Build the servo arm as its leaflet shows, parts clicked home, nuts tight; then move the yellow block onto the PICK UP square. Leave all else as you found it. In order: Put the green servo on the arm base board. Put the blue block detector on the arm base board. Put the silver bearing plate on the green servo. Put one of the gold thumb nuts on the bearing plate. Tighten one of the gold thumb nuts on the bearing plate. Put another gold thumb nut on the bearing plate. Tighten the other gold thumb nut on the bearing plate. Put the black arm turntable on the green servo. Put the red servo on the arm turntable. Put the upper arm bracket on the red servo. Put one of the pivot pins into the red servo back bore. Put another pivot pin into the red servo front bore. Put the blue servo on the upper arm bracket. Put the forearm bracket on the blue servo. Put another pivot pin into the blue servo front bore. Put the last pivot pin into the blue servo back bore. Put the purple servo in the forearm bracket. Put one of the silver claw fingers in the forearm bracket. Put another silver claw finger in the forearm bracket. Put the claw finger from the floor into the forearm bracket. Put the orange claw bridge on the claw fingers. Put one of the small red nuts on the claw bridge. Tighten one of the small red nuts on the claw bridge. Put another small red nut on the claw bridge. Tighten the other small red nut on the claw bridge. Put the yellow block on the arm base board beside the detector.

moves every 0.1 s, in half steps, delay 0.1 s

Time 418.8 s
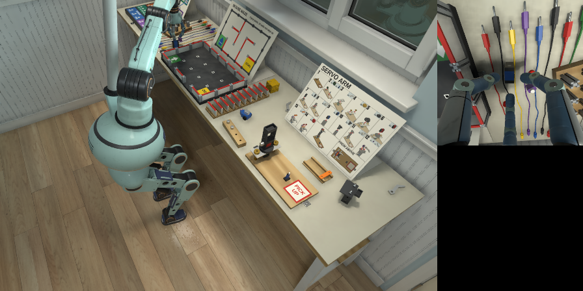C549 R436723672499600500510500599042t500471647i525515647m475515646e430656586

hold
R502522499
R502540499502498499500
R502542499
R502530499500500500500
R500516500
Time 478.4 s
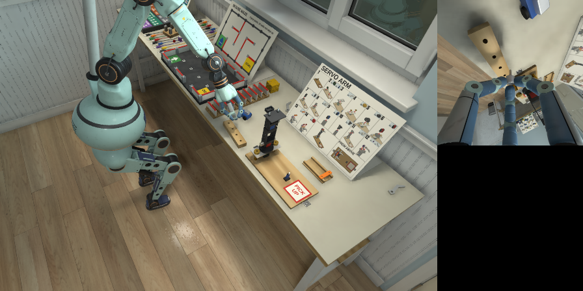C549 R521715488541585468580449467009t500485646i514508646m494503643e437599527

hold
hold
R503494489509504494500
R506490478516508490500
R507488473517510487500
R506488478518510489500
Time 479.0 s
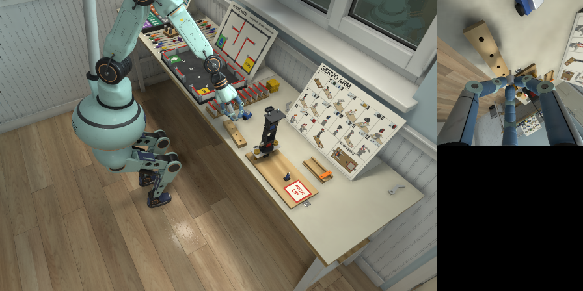C549 R521714486543585471577448462009t500485646i514508646m494503643e436599526

R507486479518508489500
R506488478518508489500
R508488477516508490500
R509488479515508488500
R509488479517508487500
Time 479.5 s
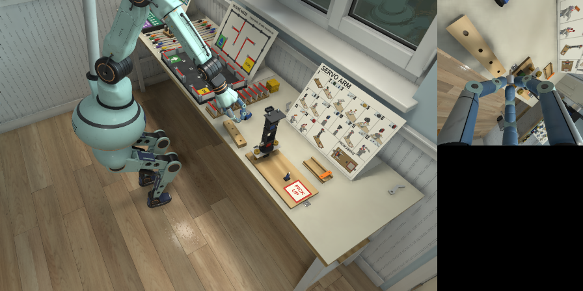C549 R523711479549585480567448447009t500485646i514508646m494503643e436598522

R510486475520510488500
R515476455535516482500
R520464430551524474500
R525456415561528471500
R525458415565528472500
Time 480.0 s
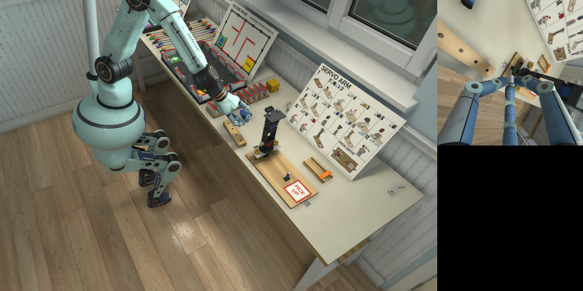C549 R527705469560580496550458425009t500485646i514508646m494503643e437600514

R523460417564526476500
R522460420565522478500
R517470433556516485500
R514478451542512489500
R514488475525508493500
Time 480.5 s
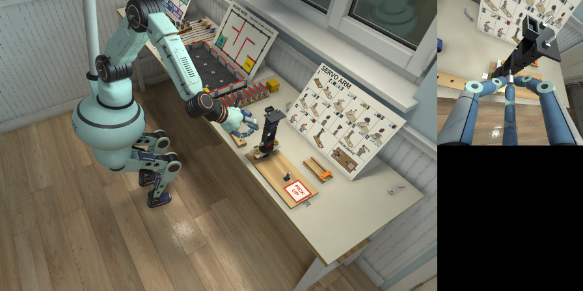C549 R533695450576562520527499404009t500485646i514508646m494503643e441609493

R513496494512504497500
R511498503
R512500505
hold
hold
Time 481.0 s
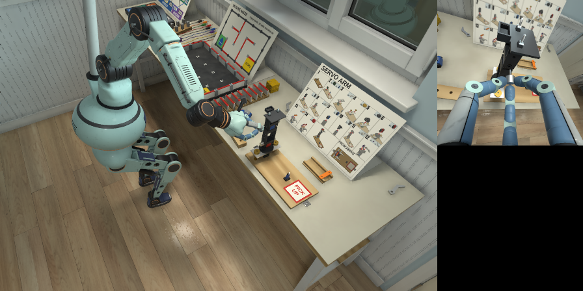C549 R537692445579556526522514403009t500485646i514508646m494503643e443612489

hold
hold
R501500502
hold
R500500500
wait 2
R507502504502498508500
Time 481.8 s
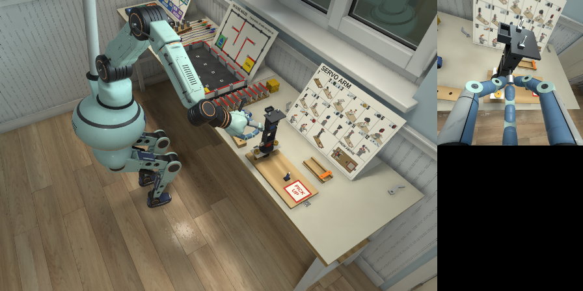C549 R538692446579556526522514403009t500485646i514508646m494503643e443612489

R512504505502498514500
R509504504501500510500
hold
R505498503
R507498504
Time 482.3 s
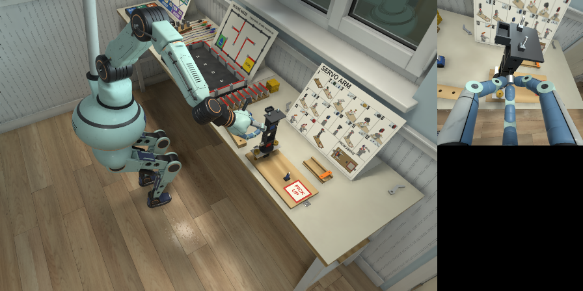C549 R539693447575560527522516404009t500485646i514508646m494503643e444613489

R505500505
hold
hold
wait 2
R502500501t499509496i491489494m504498498
R505498503t499512494i488487491m508496495
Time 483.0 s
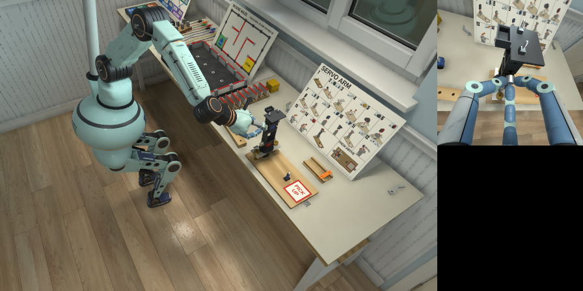C549 R540693447575560527522516404009t500485646i514508646m494503643e444613489

R507498502t499512494
R505500503t499513494i487486491
Rt499513494
R502500501
hold
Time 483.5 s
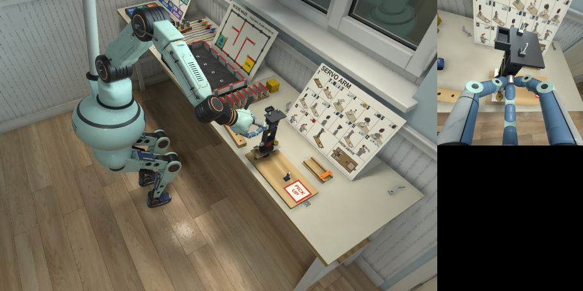C549 R541693448575560527522516404007t500486646i513508646m496502641e445613490

R502500501
R505500505
R510500506
R510500506
R510500506
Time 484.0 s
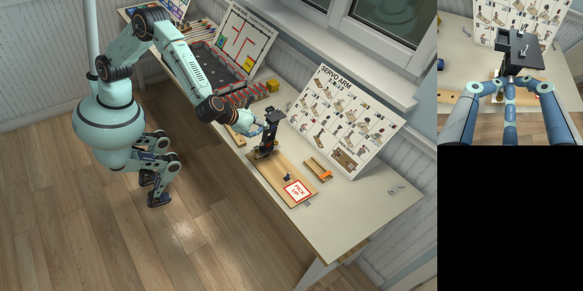C549 R542693448575560527522516404007t500486646i513508646m496502641e445613490

R512500507
R512500507
R510500506
Rt499512494i488485491m506496495
hold
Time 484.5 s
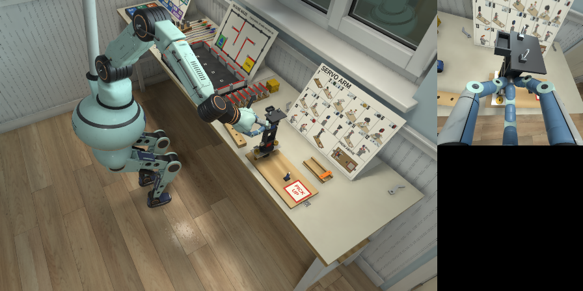C549 R543693449575560527522516404006t500487646i513509646m496503642e446614490

Rt500509496i490490494m505497497
R502500501t500503499i497496498m502499499
R499500498t500499500i501500500m499500500
R499500498t500496500i503501500m497502500
Rt500495500i504502500m495502500
R498500499
R495500497i502501500
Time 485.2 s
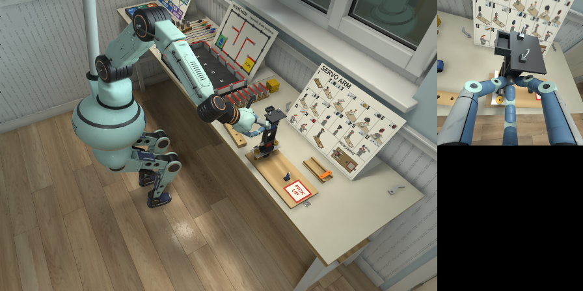C549 R543693449575560527522516404012t500484645i515510646m494504641e445614490

Ri501500500
Rt500498500i500499500m496503502
Rm493504503
Ri501499500m493504504
Rm494503503
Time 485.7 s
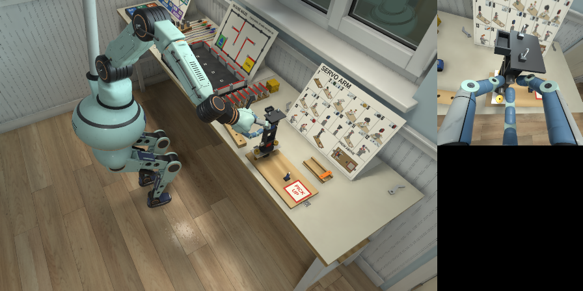C549 R543693449575560527522516404019t500480646i517511646m489507643e445613490

Rt500499500m496502502
Rt500499500
Rt500499501m498501501
R498500499t500500501
R484496494502498499500
R467490494504496501500t500497500i503502500m497502500
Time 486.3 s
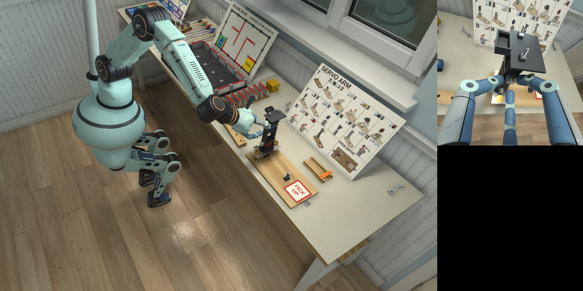C549 R543693449575560527522516404026t500479646i518510646m483510646e445613490

R451488511510486506500
R442488532517476510500
R432486547525470510500
R423482552530466511500
R415478554532464512500
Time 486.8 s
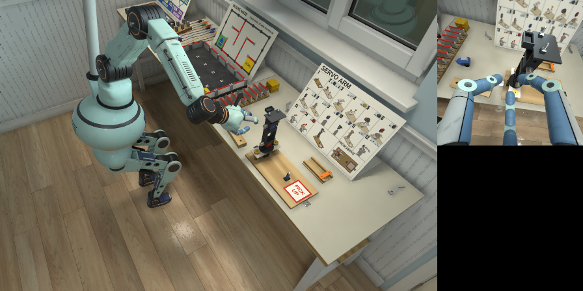C549 R529689455567559545535529411032t500476647i521512646m480512646e441611488

R415474552533464514500
R414468548533464514500
R413466544533466516500
R409472539532468520500
R409480531527470524500
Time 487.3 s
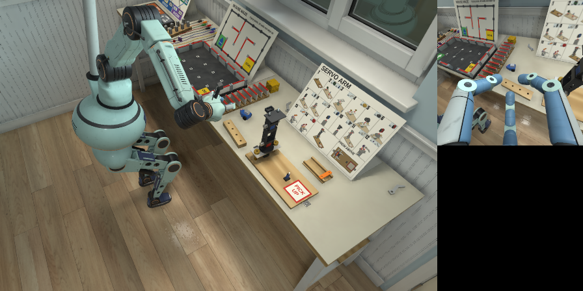C549 R504681469541548578553557437032t500476647i521512646m479512646e438610485

R413498522514472536500
R422516519502472547500
R445528527491470552500
R472534543483466552500
R501532566478460547500
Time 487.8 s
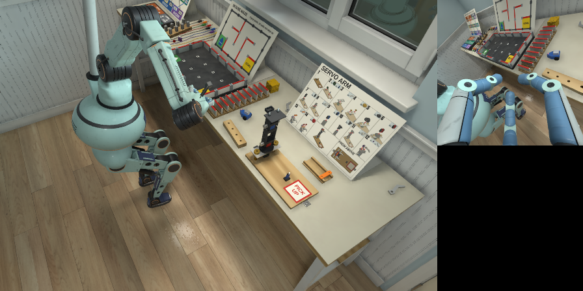C549 R482682476503548588541579455032t500476647i521512646m479512646e438611486

R524528587475456544500
R537524598476458533500
R540520603478460525500
R538516604482462517500
R536514602483466513500
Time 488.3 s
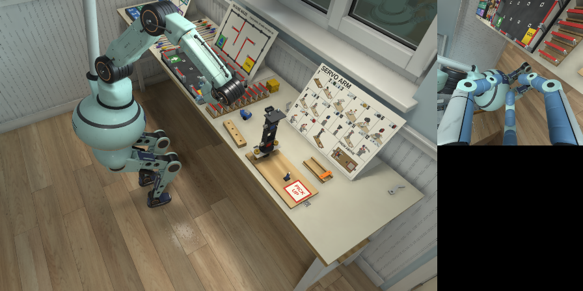C549 R486690499454558567530581450032t500476647i521512646m479512646e451614502

R533512605484468509500
R527510607487468506500
R520510606488468503500
R516512605488470501500
R510510607490472501500
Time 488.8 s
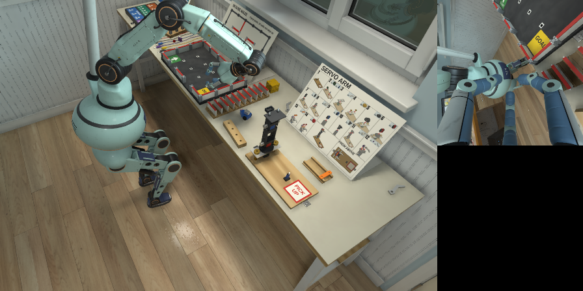C549 R493693527432562539541577450032t500476647i521512646m479512646e459617521

R505508609492472500500
R498510608491472498500
R494510609493472498500
R492510608495472495500
R492510600495476495500
